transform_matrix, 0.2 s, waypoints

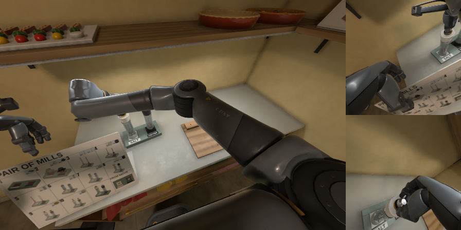R 606 118 263, 1 -1 -100, 73 -68 1, 25, tips 17 27 124, 26 69 125, 6 67 124, -13 41 58. L 433 356 337, -34 -9 -94, -90 -26 35, 59, tips 17 -9 124, 27 -85 125, 6 -85 125, -16 -85 121. Base. Head -16 47. Camera 127 -22 685, 66 -19 -73, -28 -96 0
right matrix: 0.682 0.731 0.007 0.606 0.731 -0.682 -0.005 0.118 0.001 0.008 -1.000 0.263; gripper: 0.025; thumb: 0.017 0.027 0.124; index: 0.026 0.069 0.125; middle: 0.006 0.067 0.124; ring: -0.013 0.041 0.058
left matrix: 0.274 -0.901 -0.337 0.433 -0.962 -0.260 -0.086 0.356 -0.011 0.348 -0.938 0.337; gripper: 0.059; thumb: 0.017 -0.009 0.124; index: 0.027 -0.085 0.125; middle: 0.006 -0.085 0.125; ring: -0.016 -0.085 0.121
base: 0.000 0.000 0.000
head: -0.280 0.820

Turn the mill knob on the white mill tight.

right matrix: 0.681 0.732 0.006 0.606 0.732 -0.681 -0.006 0.118 0.000 0.008 -1.000 0.263; gripper: 0.031; thumb: 0.016 0.023 0.124; index: 0.025 0.072 0.125; middle: 0.006 0.071 0.124; ring: -0.013 0.040 0.064
left matrix: 0.274 -0.901 -0.337 0.433 -0.962 -0.260 -0.086 0.356 -0.010 0.348 -0.938 0.337; gripper: 0.060
